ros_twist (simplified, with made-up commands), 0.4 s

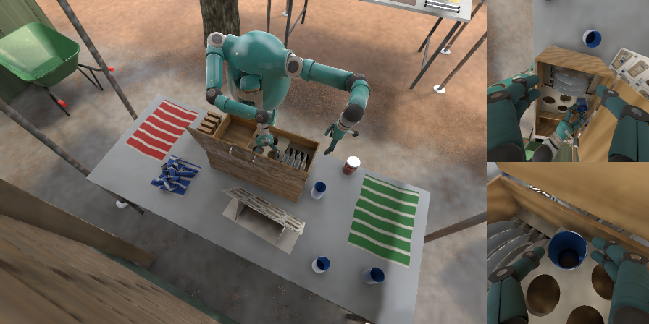R 486 276 217, 58 39 -72, 57 -82 1, 72, tips 0 -45 146, 12 44 147, -12 44 147. L 372 525 387, 0 -17 -99, 99 17 -3, 86, tips 0 52 146, 12 -51 147, -12 -51 146. Base. Camera 1118 476 1382, -43 -23 -87, -42 91 -3

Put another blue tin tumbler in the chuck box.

right_twist: {linear: {x: -0.018, y: -0.012, z: 0.060}, angular: {x: 0.00, y: 0.00, z: 0.00}}
right_gripper: {position: 0.073}
right_thumb: {thumb_x: 0.000, thumb_y: 0.000, thumb_z: 0.000}
right_index: {index_x: 0.000, index_y: 0.000, index_z: 0.000}
right_middle: {middle_x: 0.000, middle_y: 0.000, middle_z: 0.000}
left_twist: {linear: {x: 0.000, y: 0.000, z: 0.000}, angular: {x: 0.00, y: 0.00, z: 0.00}}
left_gripper: {position: 0.086}
left_thumb: {thumb_x: 0.000, thumb_y: 0.000, thumb_z: 0.000}
left_index: {index_x: 0.000, index_y: 0.000, index_z: 0.000}
left_middle: {middle_x: 0.000, middle_y: 0.000, middle_z: 0.000}
cmd_vel: {linear: {x: 0.000, y: 0.000}, angular: {z: 0.000}}
